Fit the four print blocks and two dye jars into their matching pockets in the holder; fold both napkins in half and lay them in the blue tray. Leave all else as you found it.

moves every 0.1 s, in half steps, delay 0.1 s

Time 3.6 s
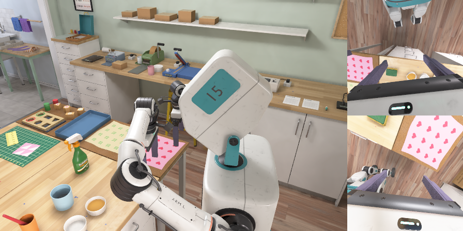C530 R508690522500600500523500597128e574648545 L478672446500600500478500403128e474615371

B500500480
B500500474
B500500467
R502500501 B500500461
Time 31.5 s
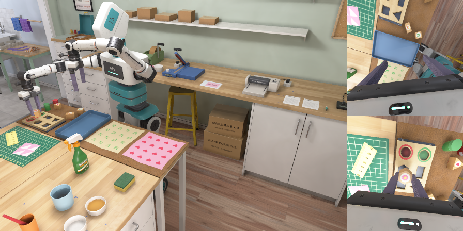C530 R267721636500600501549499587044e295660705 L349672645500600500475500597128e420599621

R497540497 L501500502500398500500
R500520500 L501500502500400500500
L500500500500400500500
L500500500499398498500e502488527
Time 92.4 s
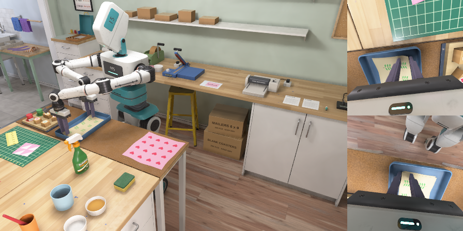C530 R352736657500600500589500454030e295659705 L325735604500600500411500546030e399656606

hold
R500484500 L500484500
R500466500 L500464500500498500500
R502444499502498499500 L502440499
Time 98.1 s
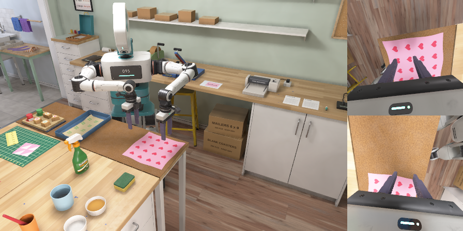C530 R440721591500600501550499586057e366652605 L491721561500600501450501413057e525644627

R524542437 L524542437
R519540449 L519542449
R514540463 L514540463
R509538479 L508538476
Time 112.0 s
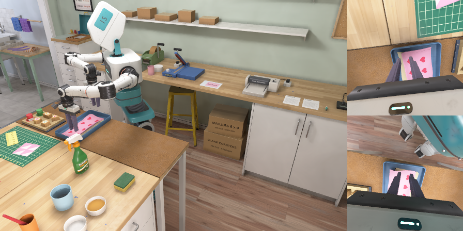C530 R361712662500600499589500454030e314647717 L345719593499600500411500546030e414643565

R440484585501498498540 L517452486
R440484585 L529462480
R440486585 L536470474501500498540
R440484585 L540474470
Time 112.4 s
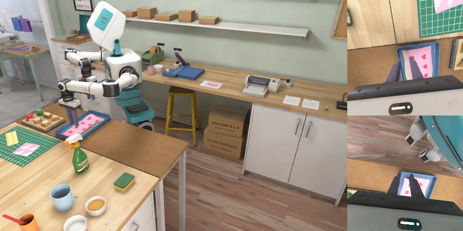C530 R349709678500600499589499454030e307647742 L351711589500600500411500546030e422642563

R440484585 L540474470e544496496
R440484585 L539476472
R439484582 L536476474
R441486583 L531478475
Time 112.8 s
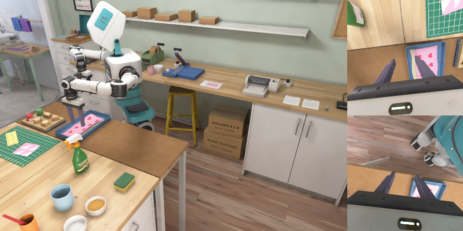C530 R335705699501600499589499455070e309648767 L360705582500600500411500546070e432642562

R441486583 L527482479
R447486575 L523486484
R454486563 L519488487
R466490546 L512492488
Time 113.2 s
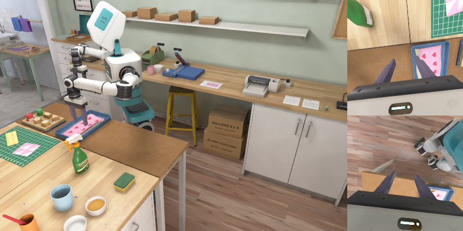C530 R324702714501600499589499455070e317650787 L365702579500600500411500546070e437643562

R477494531 L508494493
R487498514 L504496495
hold
hold
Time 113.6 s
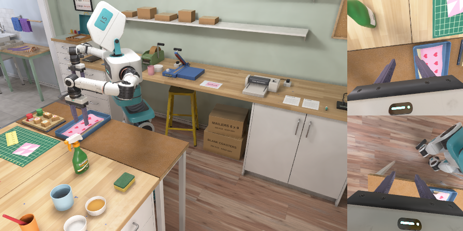C530 R321702717501600499589499455070e319651791 L365701578500600500411500546070e438643562

hold
hold
hold
hold
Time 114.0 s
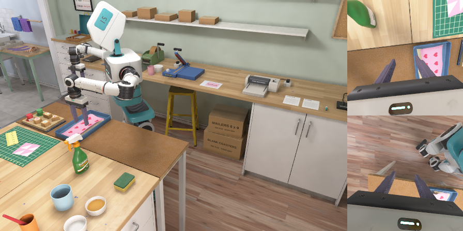C530 R321702717500600500589499455070e319651791 L365701578500600500411500546070e438643562

hold
hold
hold
hold
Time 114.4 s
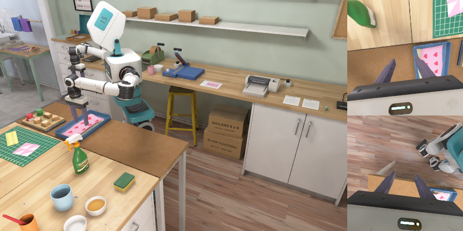C530 R321702717500600500589500455070e319651791 L365701578500600500411500546070e438643562

done
